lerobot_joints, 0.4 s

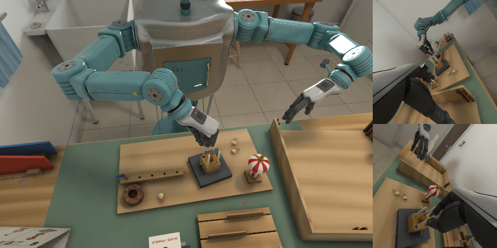R joints 110 28 -81 93 90 -61 6, 580 -16 146, 3 5 -100, 50 86 5, 0, tips 15 39 124, 16 55 125, 6 45 64. L joints 82 77 -54 99 127 -69 -52, 509 314 133, 8 -25 -97, -33 91 -26, 96, tips 15 12 123, 21 -106 124, 4 -106 125. Torso joints 158. Base. Camera 942 -124 668, -64 10 -76, 16 99 -1
{"right_j1.pos": 110.1, "right_j2.pos": 28.3, "right_j3.pos": -80.8, "right_j4.pos": 92.9, "right_j5.pos": 90.5, "right_j6.pos": -61.1, "right_j7.pos": 6.0, "right_grip.pos": 0, "right_thumb_x.pos": 15.0, "right_thumb_y.pos": 38.6, "right_thumb_z.pos": 123.9, "right_index_x.pos": 16.2, "right_index_y.pos": 55.1, "right_index_z.pos": 125.3, "right_middle_x.pos": 6.5, "right_middle_y.pos": 44.7, "right_middle_z.pos": 64.3, "left_j1.pos": 81.9, "left_j2.pos": 76.8, "left_j3.pos": -53.9, "left_j4.pos": 99.2, "left_j5.pos": 126.8, "left_j6.pos": -69.3, "left_j7.pos": -52.5, "left_grip.pos": 100, "left_thumb_x.pos": 15.2, "left_thumb_y.pos": 12.0, "left_thumb_z.pos": 123.1, "left_index_x.pos": 21.2, "left_index_y.pos": -105.7, "left_index_z.pos": 124.2, "left_middle_x.pos": 4.1, "left_middle_y.pos": -106.2, "left_middle_z.pos": 125.3, "t1.pos": 158.4, "forward.pos": 0.0, "left.pos": 0.0, "turn_left.pos": 0.0}

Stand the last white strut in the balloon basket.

{"right_j1.pos": 108.5, "right_j2.pos": 29.7, "right_j3.pos": -80.7, "right_j4.pos": 94.4, "right_j5.pos": 89.3, "right_j6.pos": -59.0, "right_j7.pos": 6.1, "right_grip.pos": 0, "right_thumb_x.pos": 16.1, "right_thumb_y.pos": 45.1, "right_thumb_z.pos": 122.2, "right_index_x.pos": 16.9, "right_index_y.pos": 50.2, "right_index_z.pos": 123.9, "right_middle_x.pos": 6.4, "right_middle_y.pos": 44.7, "right_middle_z.pos": 64.1, "left_j1.pos": 81.8, "left_j2.pos": 76.8, "left_j3.pos": -53.9, "left_j4.pos": 99.2, "left_j5.pos": 126.8, "left_j6.pos": -69.3, "left_j7.pos": -52.5, "left_grip.pos": 100, "left_thumb_x.pos": 15.2, "left_thumb_y.pos": 12.0, "left_thumb_z.pos": 123.1, "left_index_x.pos": 21.2, "left_index_y.pos": -105.7, "left_index_z.pos": 124.2, "left_middle_x.pos": 4.1, "left_middle_y.pos": -106.2, "left_middle_z.pos": 125.3, "t1.pos": 158.4, "forward.pos": 0.0, "left.pos": 0.1, "turn_left.pos": 0.0}
